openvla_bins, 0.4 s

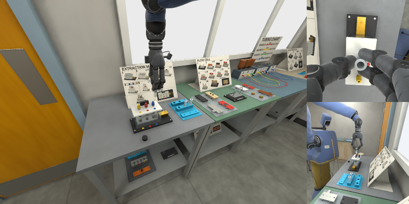R 11 -84 549, 1 82 57, 37 52 -77, 0, tips 0 -13 176, 15 10 177, -15 10 177. Base. Head -1 34. Camera 1377, 0 -82 -57

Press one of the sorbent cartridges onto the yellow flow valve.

69 143 103 128 128 128 0 128 128 128 128 127 128 128 128 128 128 128 128 128 128
